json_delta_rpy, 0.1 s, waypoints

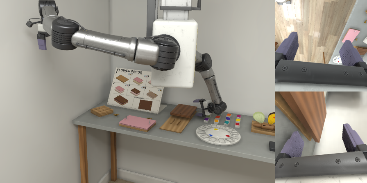R -183 -598 66, 76 -60 -27, 27 -9 96, 88. L 595 -18 560, 4 -6 -100, -27 -96 5, 94. Base. Camera -1 1304 774, 12 -95 -30, -99 -13 1

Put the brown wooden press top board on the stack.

{"right": {"position": {"x": 0.2, "y": 0.2, "z": -0.1}}, "left": {"position": {"x": -0.1, "y": 0.1, "z": -0.1}}, "base": {"forward": -0.5, "left": 0.1, "turn_left": 0.0}}
